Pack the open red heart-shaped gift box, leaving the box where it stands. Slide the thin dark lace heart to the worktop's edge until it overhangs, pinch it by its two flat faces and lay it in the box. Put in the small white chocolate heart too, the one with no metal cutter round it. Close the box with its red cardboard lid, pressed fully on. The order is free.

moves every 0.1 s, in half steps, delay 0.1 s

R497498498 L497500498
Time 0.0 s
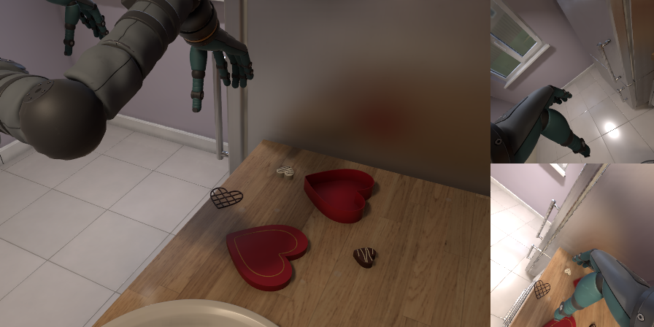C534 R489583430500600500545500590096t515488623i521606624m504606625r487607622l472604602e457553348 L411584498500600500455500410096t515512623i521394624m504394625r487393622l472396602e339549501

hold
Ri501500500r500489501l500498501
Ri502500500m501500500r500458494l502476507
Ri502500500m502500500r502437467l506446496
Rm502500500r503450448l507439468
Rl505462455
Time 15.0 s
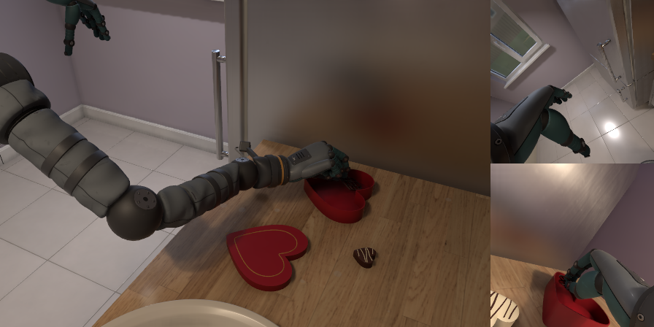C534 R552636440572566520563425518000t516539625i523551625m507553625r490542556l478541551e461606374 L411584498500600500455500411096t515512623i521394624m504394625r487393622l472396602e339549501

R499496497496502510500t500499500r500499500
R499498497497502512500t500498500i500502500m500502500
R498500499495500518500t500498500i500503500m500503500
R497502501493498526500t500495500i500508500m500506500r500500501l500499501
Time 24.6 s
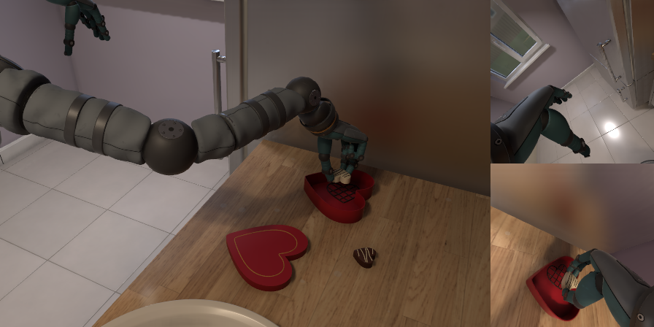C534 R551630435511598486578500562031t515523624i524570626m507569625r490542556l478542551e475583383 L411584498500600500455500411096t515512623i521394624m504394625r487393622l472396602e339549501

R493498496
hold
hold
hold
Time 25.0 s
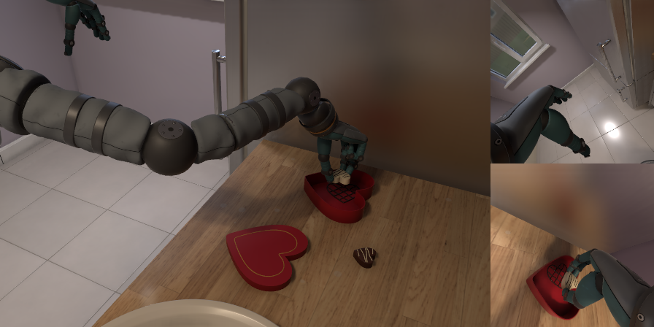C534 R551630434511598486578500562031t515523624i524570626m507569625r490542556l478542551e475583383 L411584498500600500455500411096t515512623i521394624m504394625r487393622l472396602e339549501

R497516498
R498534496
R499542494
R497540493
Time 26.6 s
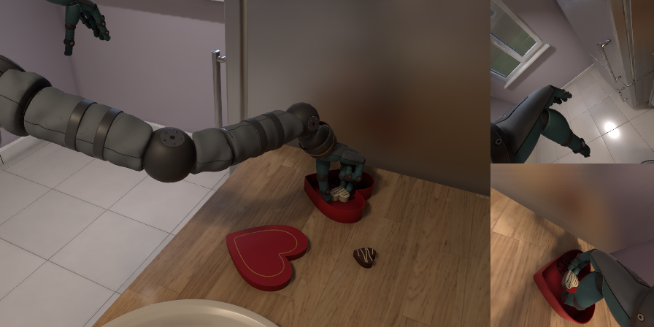C534 R551642434511598486578500562042t515518624i524576626m507575626r490541556l478542551e474588384 L411584498500600500455500411096t515512623i521394624m504394625r487393622l472396602e339549501

Rr500499504l500498503
Ri500499500l501497504
Rr500499506l501499505
hold
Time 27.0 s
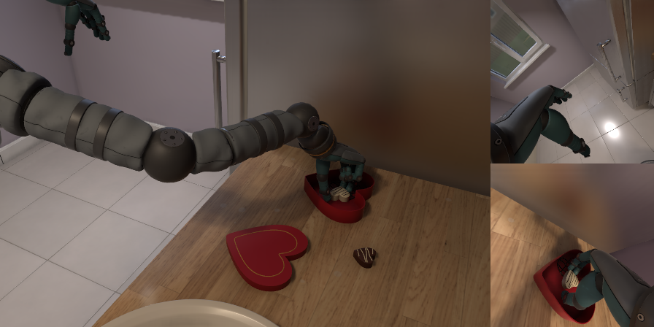C534 R551642434511598486578500562043t515518624i524576626m507575626r490540560l478540554e474588384 L411584498500600500455500411096t515512623i521394624m504394625r487393622l472396602e339549501

Rr500500504l500500503
R495490497
R494472498r500500502l500500502
R489452495502502501500t500495500i500504500m500504500
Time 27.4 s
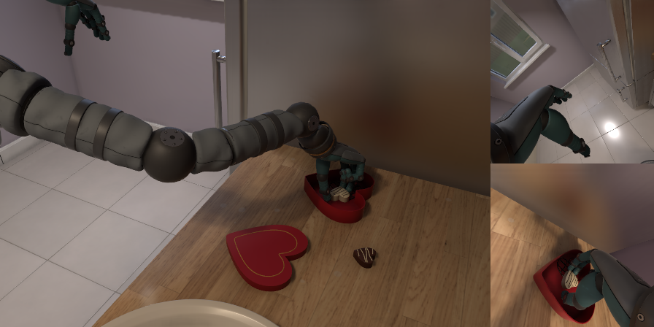C534 R551640434511598486578500562042t515518624i524576626m507576626r490540565l478539559e474586384 L411584498500600500455500411096t515512623i521394624m504394625r487393622l472396602e339549501

R480434483502506501500t500490500i500510500m500510500e505462470
R469438464502510501500t500485500i500515500m500515500e499434442
R456462442504516500500t500483500i500517500m500517500e491400428
R445486430508520503500t500482499i500517499m500517499e481376436
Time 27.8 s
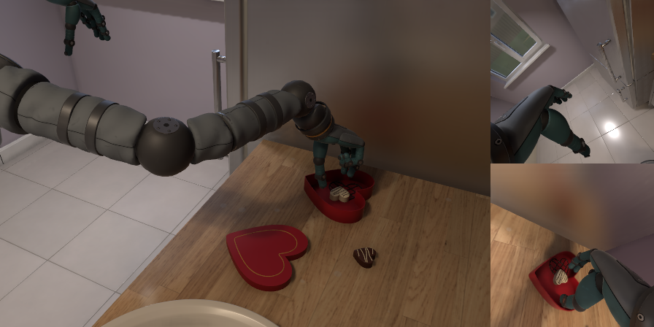C534 R547628429510599487582499558067t515506625i524588626m507588626r490540566l478539560e474570371 L411584498500600500455500411096t515512623i521394624m504394625r487393622l472396602e339549501

R438496425507522504500t500484498i500515498m500516499e472374459
R437496416508526505500
R436502414508526505500
R437508416508524503500
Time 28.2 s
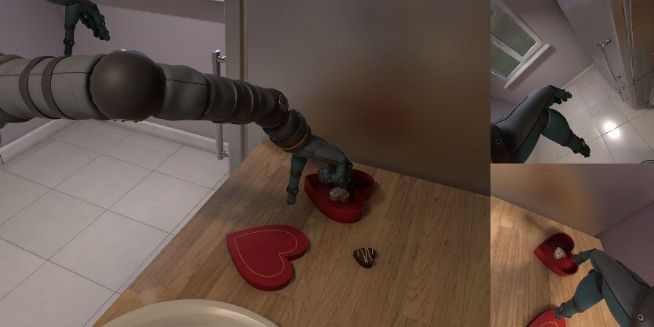C534 R535628414506599491589499545096t515489623i524605624m507605625r490540566l478539560e468549364 L411584498500600500455500411096t515512623i521394624m504394625r487393622l472396602e339549501

R438516418507524504500
R438520418508524505500
R440524419507524504500
R444524424505522503500
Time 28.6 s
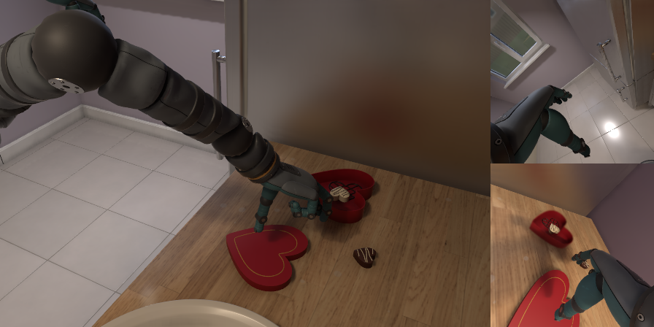C534 R522631396502600496596499527096t515488623i524606624m507607625r490540566l478539560e458539357 L411584498500600500455500411096t515512623i521394624m504394625r487393622l472396602e339549501

R453520440505518503500
R466514460503512502500
R482508479502506501500
hold
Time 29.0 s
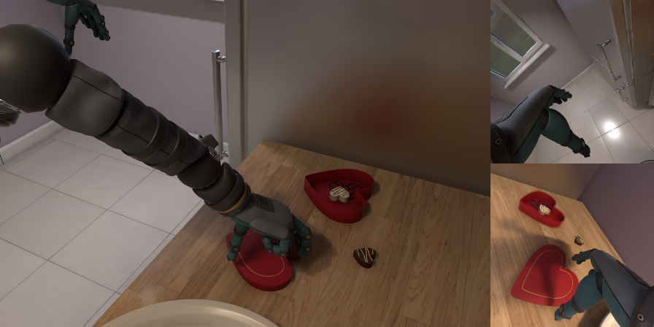C534 R512635383500600500599500514096t515488623i524606624m507607625r490540566l478539560e450540348 L411584497500600500455500411096t515512623i521394624m504394625r487393622l472396602e339549501

hold
hold
hold
hold
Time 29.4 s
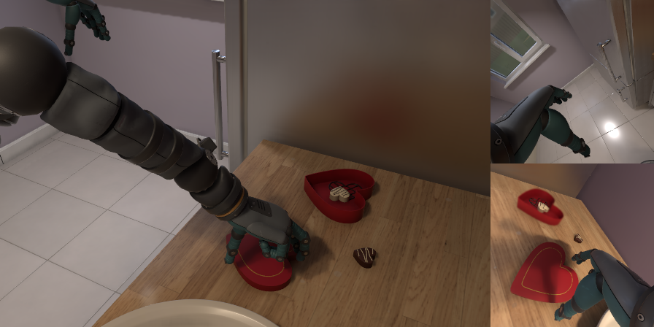C534 R512636382500600501599500513096t515488623i524606624m507607625r490540566l478539560e450540347 L411584498500600500455500411096t515512623i521394624m504394625r487393622l472396602e339549501

R498498499
hold
hold
R498498499
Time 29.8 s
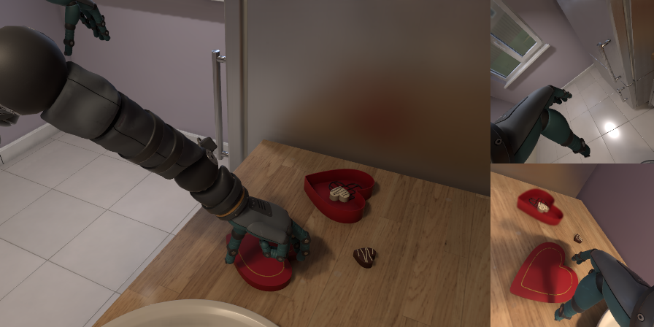C534 R512635382500600501599500513096t515488623i524606624m507607625r490540566l478539560e450540348 L411584498500600500455500411096t515512623i521394624m504394625r487393622l472396602e339549501

hold
hold
hold
hold
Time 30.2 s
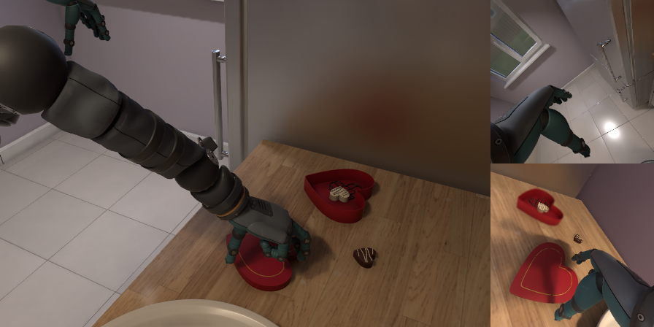C534 R512635382500600500599500513096t515488623i524606624m507607625r490540566l478539560e450540348 L411584498500600500455500411096t515512623i521394624m504394625r487393622l472396602e339549501

hold
hold
hold
R497516501
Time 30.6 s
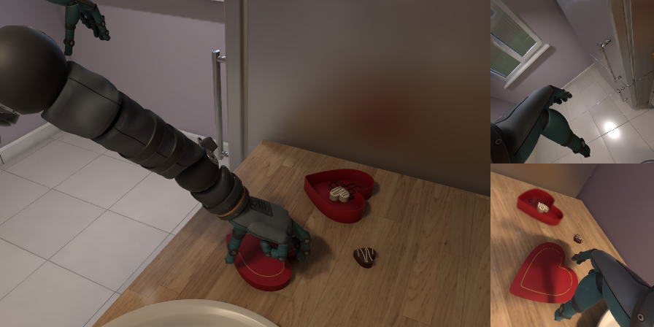C534 R512635382500600500599500513096t515488623i524606624m507607625r490540566l478539560e450540348 L411584498500600500455500411096t515512623i521394624m504394625r487393622l472396602e339549501

R498532499
R499534497
R497528498
R496514500
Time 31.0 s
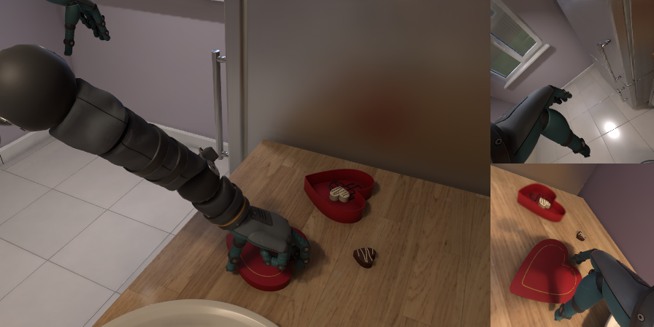C534 R512641382500600501599500513096t515488623i524606624m507607625r490540566l478539560e452545347 L411584498500600500455500411096t515512623i521394624m504394625r487393622l472396602e339549501

hold
hold
Rt500509501i500494501m499496500
Rt500511501i500491501m499494500
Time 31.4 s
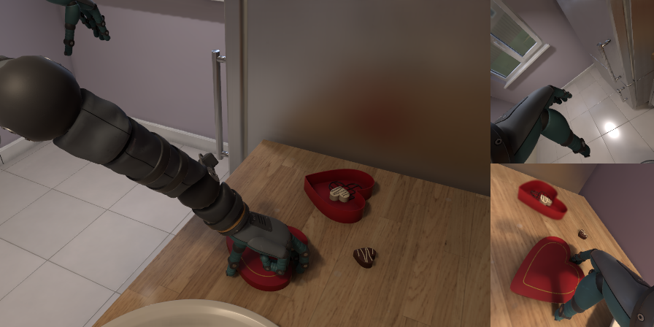C534 R512643382500600500599500513096t515488623i524606624m507607625r490540566l478539560e452547346 L411584498500600500455500411096t515512623i521394624m504394625r487393622l472396602e339549501

Rt500510501i500492501m500494500
Rt500508500i500494500m500494500
Rt500503500i500499500m500494500
Rm500494500
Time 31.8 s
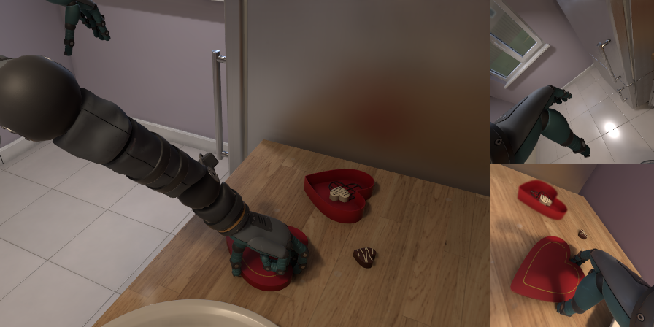C534 R512643382500600500599500513085t515498624i524597625m506600625r490540566l478539560e452547346 L411584498500600500455500411096t515512623i521394624m504394625r487393622l472396602e339549501

Rt500507501i499496501m500497501
Rt500513501i499492501m500495501r500500498l501500498
Rt500520501i499490502m500492501r500500497
Ri500490501m500491500r500500497l501500497
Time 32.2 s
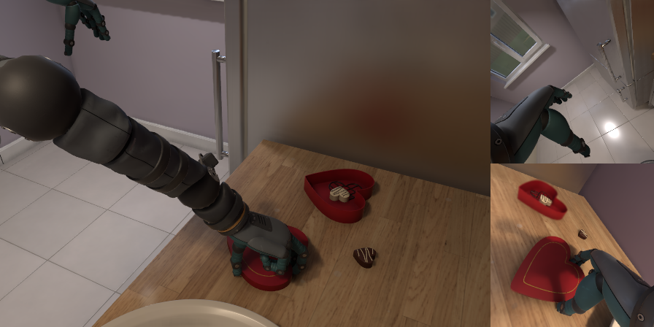C534 R512643382500600500599500513083t515499624i524597625m506598625r490540566l479539559e452547346 L411584498500600500455500411096t515512623i521394624m504394625r487393622l472396602e339549501

Rr500500497
Rr500500497l500500498
Ri499491501r500500497l500500498
Rr500500497l500500498
